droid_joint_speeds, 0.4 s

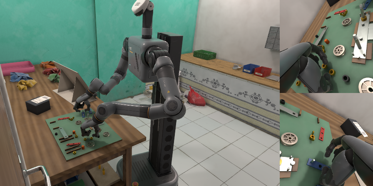R joints 5 32 -51 116 -12 -82 74, 460 -115 815, 0 1 -100, 96 -27 0, 13, tips 17 26 108, 26 67 109, 6 44 75, -13 41 66. L joints 0 57 -38 122 28 -46 23, 457 190 813, 0 0 -100, -85 52 0, 11, tips 17 -27 108, 26 -66 109, 6 -44 75, -13 -40 67. Torso joints 696. Base. Camera 569 1180 1511, -35 -85 -40, -93 37 3

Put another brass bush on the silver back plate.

[-0.01, -0.02, -0.03, -0.11, -0.05, 0.07, 0.03, 0.87, 0.000, 0.000, 0.000, 0.000, 0.000, 0.000, 0.000, 0.000, 0.000, 0.000, 0.000, 0.000, 0.00, -0.06, -0.04, -0.08, -0.05, 0.05, -0.02, 0.88, 0.000, 0.000, 0.000, 0.000, 0.000, 0.000, 0.000, 0.000, 0.000, 0.000, 0.000, 0.000, 0.000, 0.000, 0.000, 0.000]
